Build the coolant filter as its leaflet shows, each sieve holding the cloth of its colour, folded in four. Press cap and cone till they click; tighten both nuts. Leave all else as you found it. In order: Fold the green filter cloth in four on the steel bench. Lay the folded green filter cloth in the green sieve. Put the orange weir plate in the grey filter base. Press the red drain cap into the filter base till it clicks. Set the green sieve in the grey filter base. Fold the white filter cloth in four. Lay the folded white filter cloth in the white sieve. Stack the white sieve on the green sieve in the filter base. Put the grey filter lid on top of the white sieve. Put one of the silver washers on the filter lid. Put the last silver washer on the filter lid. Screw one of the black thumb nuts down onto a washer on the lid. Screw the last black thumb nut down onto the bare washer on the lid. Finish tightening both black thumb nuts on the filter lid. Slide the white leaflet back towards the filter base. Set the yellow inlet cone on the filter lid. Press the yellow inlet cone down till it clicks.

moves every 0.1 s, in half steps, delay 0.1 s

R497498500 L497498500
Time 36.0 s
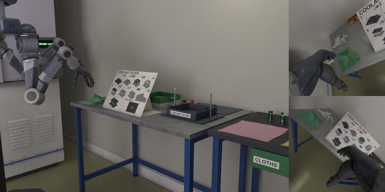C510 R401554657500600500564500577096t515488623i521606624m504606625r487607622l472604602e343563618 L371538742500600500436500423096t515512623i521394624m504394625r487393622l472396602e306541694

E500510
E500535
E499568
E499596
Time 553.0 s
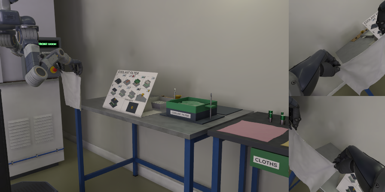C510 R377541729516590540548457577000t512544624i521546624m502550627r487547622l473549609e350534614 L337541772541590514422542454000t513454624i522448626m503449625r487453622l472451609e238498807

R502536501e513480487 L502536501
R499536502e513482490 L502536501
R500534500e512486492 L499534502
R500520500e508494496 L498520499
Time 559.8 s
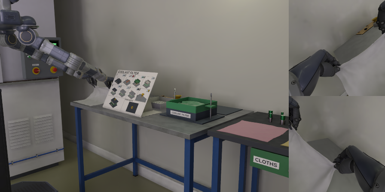C510 R431575777515590540548457577000t512544624i521546624m502550627r487547622l473549609e388517664 L391576820541590514422542454000t513454624i522448626m503449626r487453622l472451609e278506801

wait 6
L498498499
hold
hold
R488498490 L488498490
R479496481 L479498481
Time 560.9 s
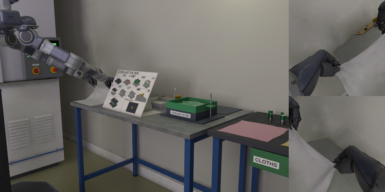C510 R431576777515590540548458577000t512544624i521546624m502550627r487547622l473549609e388517664 L391576820541590514422542454000t513454624i522448626m503449626r487453622l472451609e278506801

R478496477 L476498478
R476496478 L478496477
R476498478 L478498480
R476500478 L478500480e485500503
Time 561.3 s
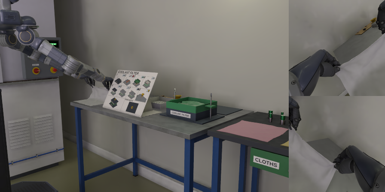C510 R427575772516590540548457576000t512544624i521546624m502550627r487547622l473549609e386521658 L386575816541590514422542454000t513454624i522448626m503449626r487453622l472451609e274507802

R476500478 L478500480501502498500e483504502
R476502478501500498500 L476500478
R476502478 L475502477501500498500
R476500478503500500500 L475502477503500497500
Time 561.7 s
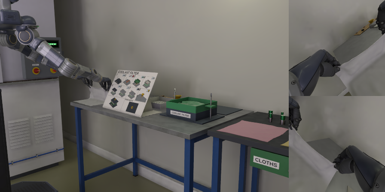C510 R421576767516590541548457576000t512544624i521546624m502550627r487547622l473549609e380527651 L381576811542590514422543454000t513454624i522448626m503449626r487453622l472451609e267509802

R476502478504500498500 L476502478503500497500
R476504478e479520478 L475504480
R476506478501500498500e481516479 L476506478501500498500
R476508478503500500500e475518480 L476510478501500496500
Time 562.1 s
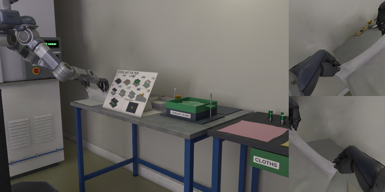C510 R417576763517589543548455575000t512544624i521546624m502550627r487547622l473549609e376531647 L377576807543589515423545455000t513454624i522448626m503449625r487453622l472451609e263513802

R476510478504500498500e471520482 L476510478
R475510477 L476510478503500497500
R475510477501500498500 L476510478e480518489
R476510478501500498500 L476512478501500498500e482516491
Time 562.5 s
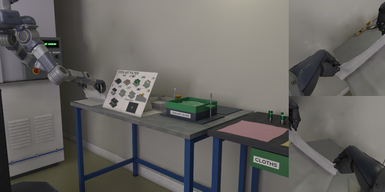C510 R412578759518588544547453574000t512544624i521546624m502550627r487547622l473549609e369536642 L372579802545588516424547455000t513454624i522448626m503449625r487453622l472451609e257518799

R478514480503500500500 L478514480501500498500e482520488
R478516482504500498500 L480516484503500497500e480524484
R481518482 L481518482e481524482
R481518482501500498500 L479518481500500497500e481522482
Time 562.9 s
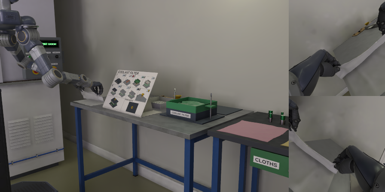C510 R407582755519587546547450573000t512544624i521546624m502550627r487547622l473549609e362540638 L368582798547587518425549456000t513454624i522448626m503449625r487453622l472451609e252523796

R481518482503500500500 L480518484501500496500e481520482
R480518484503500500500 L481518485503500497500
R486516486501500498500 L484516485
R489514488501500498500 L487512487501500498500
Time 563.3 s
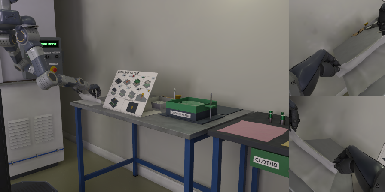C510 R403586751520586548546449572000t512544624i521546624m502550627r487547622l473549609e355543635 L364586795549585518426551456000t513454624i522448626m503449625r487453622l472451609e248527792

R490512490 L489512491
R489512491 L489514491
R490512490501500498500 L489512491
R489512488 L489512491501500498500
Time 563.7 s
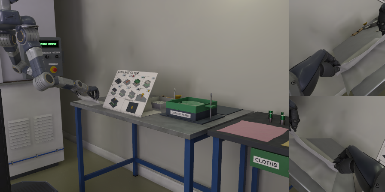C510 R401589749521585548546448572000t512544624i521546624m502550627r487547622l473549609e351544634 L361589792549585519427552456000t513454624i522448626m503449625r487453622l472451609e246530790

R488510490 L489512491
R489512491 L490512490
R492512491 L489510491
R489510491 L489510491
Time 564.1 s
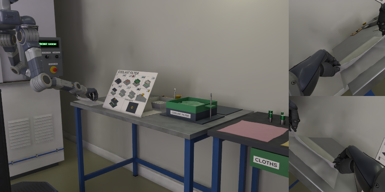C510 R399592747521585549546447572000t512544624i521546624m502550627r487547622l473549609e347545634 L359592791550585519427553457000t513454624i522448626m503449625r487453622l472451609e244532787

R490510490 L492510491
R491510492 L492510491
R492510491 L491510492
R492508491 L491510492
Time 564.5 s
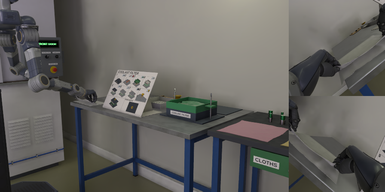C510 R397594746521585549546447572000t512544624i521546624m502550627r487547622l473549609e345546633 L358594789550585519427553457000t513454624i522448626m503449625r487453622l472451609e243534785

R494504495
hold
hold
hold
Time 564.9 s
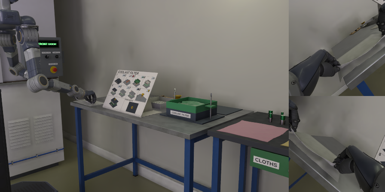C510 R396596745521585549546447572000t512544624i521546624m502550627r487547622l473549609e343546633 L357596788550585519427553457000t513454624i522448626m503449625r487453622l472451609e242534784

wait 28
R495500493 L495500496
R492500491 L492500494
R492498491 L489498491
R491498492 L491498492
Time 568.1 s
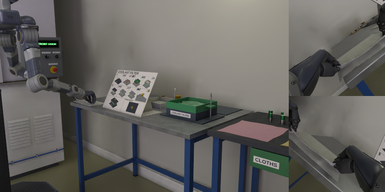C510 R396596744521585549546447572000t512544624i521546624m502550627r487547622l473549609e343546632 L356596788550585519427553457000t513454624i522448626m503449625r487453622l472451609e242534784

L494498495
hold
hold
hold
